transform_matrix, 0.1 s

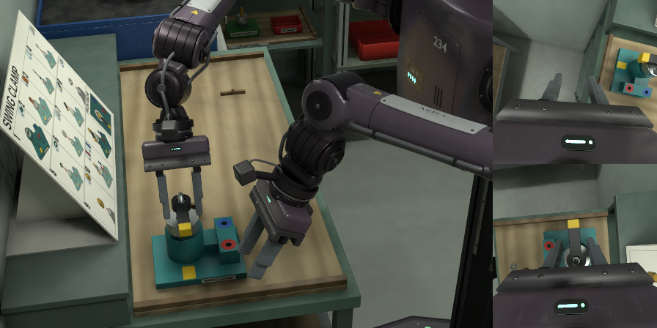R 588 -8 146, 9 47 -88, 98 -20 0, 44. L 537 196 188, 47 -3 -88, -6 -100 0, 46. Base. Camera 832 1047 1010, -26 -77 -58, -94 35 -3
right matrix: 0.176 0.980 0.094 0.588 0.858 -0.200 0.473 -0.008 0.482 -0.003 -0.876 0.146; gripper: 0.044
left matrix: 0.881 -0.062 0.470 0.537 -0.054 -0.998 -0.031 0.196 0.471 0.002 -0.882 0.188; gripper: 0.046
base: 0.000 0.000 0.000

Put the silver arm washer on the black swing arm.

right matrix: 0.155 0.984 0.087 0.583 0.870 -0.178 0.459 -0.008 0.467 0.004 -0.884 0.161
left matrix: 0.881 -0.062 0.469 0.537 -0.054 -0.998 -0.030 0.196 0.470 0.001 -0.883 0.188
